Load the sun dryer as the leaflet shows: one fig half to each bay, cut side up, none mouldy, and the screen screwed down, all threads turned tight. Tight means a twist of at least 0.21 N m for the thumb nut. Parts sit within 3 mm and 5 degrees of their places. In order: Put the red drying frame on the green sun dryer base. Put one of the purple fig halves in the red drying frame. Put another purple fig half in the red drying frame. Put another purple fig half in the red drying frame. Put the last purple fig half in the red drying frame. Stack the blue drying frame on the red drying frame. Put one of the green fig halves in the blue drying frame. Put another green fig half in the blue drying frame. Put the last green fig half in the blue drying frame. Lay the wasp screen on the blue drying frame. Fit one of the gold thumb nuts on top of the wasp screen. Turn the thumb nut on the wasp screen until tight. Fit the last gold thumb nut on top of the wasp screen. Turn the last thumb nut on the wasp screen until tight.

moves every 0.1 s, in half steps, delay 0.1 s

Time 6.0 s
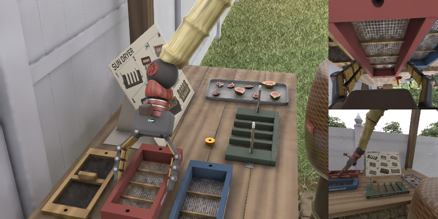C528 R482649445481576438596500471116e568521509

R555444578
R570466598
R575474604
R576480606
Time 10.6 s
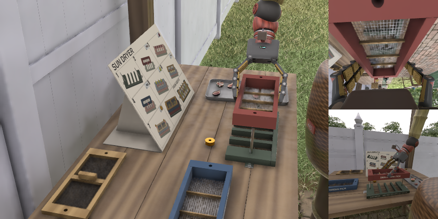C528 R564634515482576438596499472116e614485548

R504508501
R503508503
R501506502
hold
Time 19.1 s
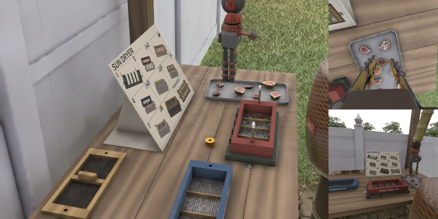C528 R557650597503600507537492592040e603491564

R461482377496444499500
R466482374496440501500
R473482372496436501500
R484484371496434501500
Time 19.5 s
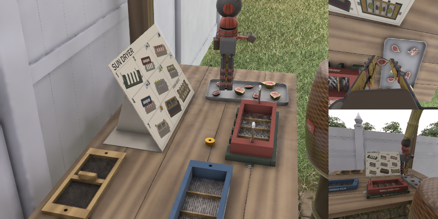C528 R549647572501600507498493600040e602488550

R492484371496434501500
R502484372498434501500
R510484372498434501500
R521484373498434501500
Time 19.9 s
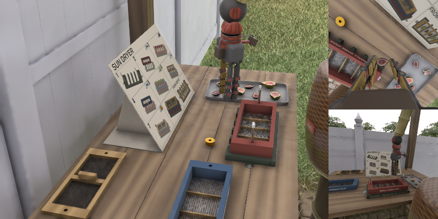C528 R547644546497600507453493588040e606485537

R527484373498436501500
R533484374499440502500
R536486377499446502500
R537492382498452501500
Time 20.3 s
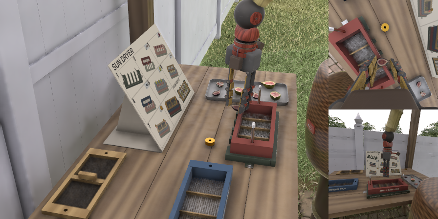C528 R552641519493600506420491559040e612483525

R532502391498458499500
R523518423498470499500
R512530458498484499500
R506522487
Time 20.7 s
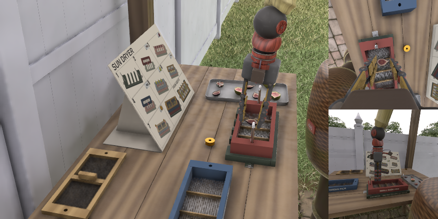C528 R558643499492600505407491537040e612484516

R502506499498498499500
hold
hold
hold
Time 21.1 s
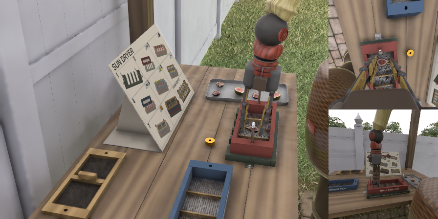C528 R558645498492600504407491535040e612485516

hold
R501498502
R501498504
hold
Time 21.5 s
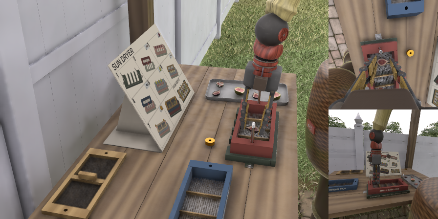C528 R558645498492600504407491535040e611485516

hold
hold
R501512502e477508492
R501528504
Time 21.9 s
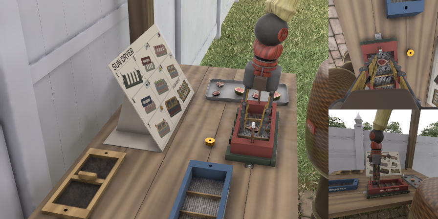C528 R558646499492600504407491535040e610485516

R501538504
R501536504
R501530502
R504526501499502502505
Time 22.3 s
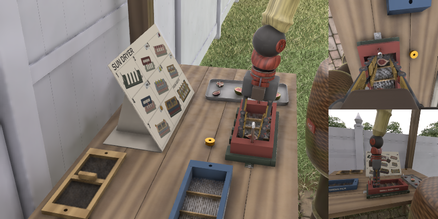C528 R558654499492600504407491535040e604490513

R504514501
hold
hold
hold
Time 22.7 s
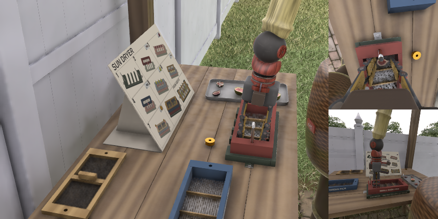C528 R558656499492600504407491536045e603492513

R501498502
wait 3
R501470502
R501444502
R501418502498502499500
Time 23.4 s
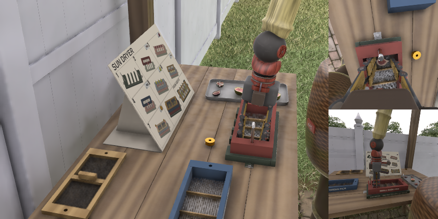C528 R557653499491600504407491536045e607488514

R506412510498508499512
R511418536500518500500
R518434569501528498500
R526452601499538498500
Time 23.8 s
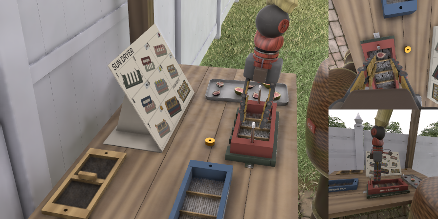C528 R559637503492600504411491544045e619479522

R530466618499544498500
R534472626501548498500
R533474627501552498500
R533474627501554498500
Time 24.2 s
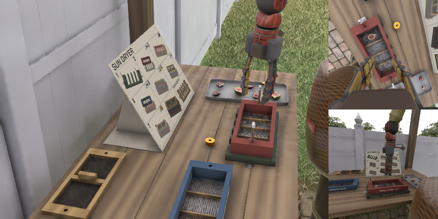C528 R565630527494600504428493569057e629474533

R536476626502556499500
R533478627504556499500
R535482628505556497500
R533494627502554499500
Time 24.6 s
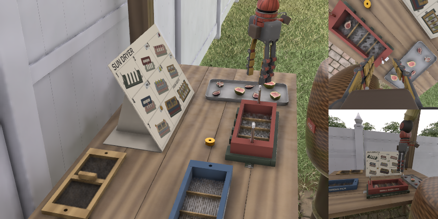C528 R572625553496600505460494591057e636472540

R534510626504552499500
R532538619504548499500
R528564603504544499500
R521590574504534499500
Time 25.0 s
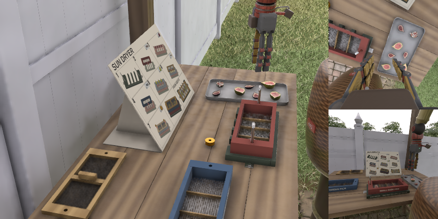C528 R578630577499600506494494600057e629475550

R514600547504524499500
R509586521504512499500
R507562506
R505530497
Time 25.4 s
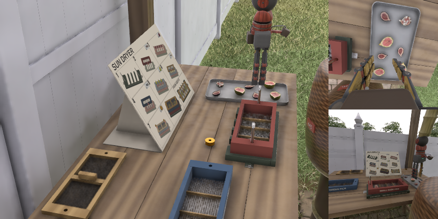C528 R580649586501600507509493599057e616485560

hold
hold
hold
R500498500
